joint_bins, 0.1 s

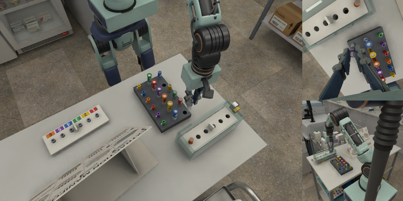R joints -14 43 -26 84 21 58 -5, 597 -26 159, 0 0 -100, -21 -98 0, 14. Torso joints 440. Base. Camera 839 -354 792, -43 28 -86, 54 84 0

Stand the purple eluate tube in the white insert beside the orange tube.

128 133 122 117 133 135 157 21 128 128 128 128
